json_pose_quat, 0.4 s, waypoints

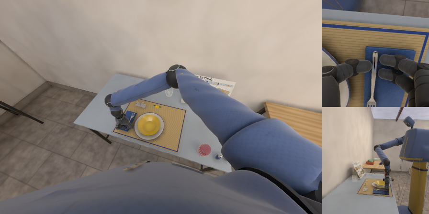R 499 340 22, 0 0 -100, 20 98 0, 13, tips 0 -18 159, 15 17 160, -15 17 160. Base. Head 4 55. Camera 129 6 914, 56 4 -82, 7 -100 0
{"arm": {"position": [0.499, 0.340, 0.022], "rotation": [0.000, 0.102, 0.995, 0.002], "gripper": 0.013, "thumb": [0.000, -0.018, 0.159], "index": [0.015, 0.017, 0.160], "middle": [-0.015, 0.017, 0.160]}, "base": [0.000, 0.000, 0.000], "head": [0.075, 0.964]}

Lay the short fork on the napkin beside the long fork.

{"arm": {"position": [0.501, 0.337, 0.050], "middle": [-0.015, 0.016, 0.160]}, "head": [0.073, 0.964]}
